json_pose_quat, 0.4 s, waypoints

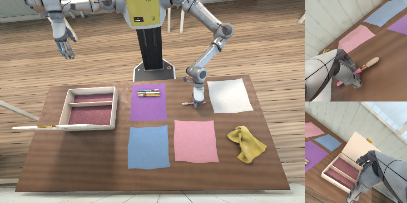R 497 -383 415, 0 0 -100, 100 0 0, 104, tips 9 -10 133, 25 112 135, 7 113 135, -11 113 131. L 683 321 3, 0 0 -100, -100 -4 0, 1, tips 18 -39 122, 19 -65 123, 7 -47 74, -11 -43 66. Base. Camera 1143 103 999, -44 -7 -89, 1 100 -9
{"right": {"position": [0.497, -0.383, 0.415], "rotation": [0.001, -0.707, -0.707, 0.000], "gripper": 0.104, "thumb": [0.009, -0.010, 0.133], "index": [0.025, 0.112, 0.135], "middle": [0.007, 0.113, 0.135], "ring": [-0.011, 0.113, 0.131]}, "left": {"position": [0.683, 0.321, 0.003], "rotation": [0.002, -0.722, 0.692, -0.001], "gripper": 0.001, "thumb": [0.018, -0.039, 0.122], "index": [0.019, -0.065, 0.123], "middle": [0.007, -0.047, 0.074], "ring": [-0.011, -0.043, 0.066]}, "base": [0.000, 0.000, 0.000]}

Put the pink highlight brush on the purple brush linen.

{"right": {"position": [0.497, -0.382, 0.415]}, "left": {"position": [0.683, 0.321, 0.016], "gripper": 0.000, "thumb": [0.019, -0.044, 0.120], "index": [0.020, -0.060, 0.121], "middle": [0.007, -0.047, 0.070], "ring": [-0.011, -0.045, 0.063]}}
